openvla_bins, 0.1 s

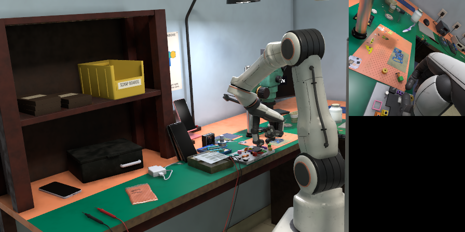R 372 118 1730, 7 97 22, 86 -17 47, 1, tips 24 50 155, 25 83 157, 9 62 105, -14 57 94, -30 56 84. Camera 560, -8 -97 -22

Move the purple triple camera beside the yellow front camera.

128 131 129 128 128 128 1 128 128 128 128 128 128 128 128 128 128 128 128 128 128 128
